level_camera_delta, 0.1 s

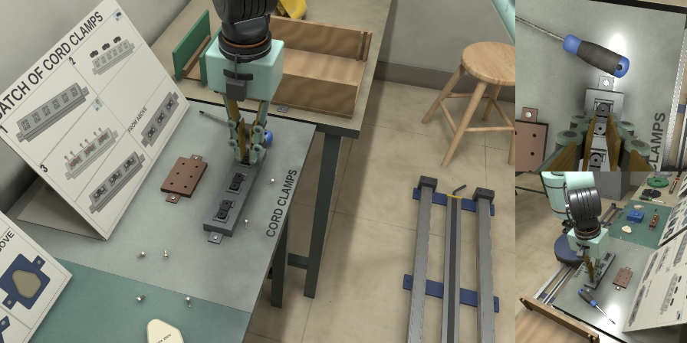R -20 675 725, 0 100 0, 96 0 -29, 16. Camera 726, 0 71 70, 100 0 0

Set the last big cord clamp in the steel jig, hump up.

R500501500500500500516
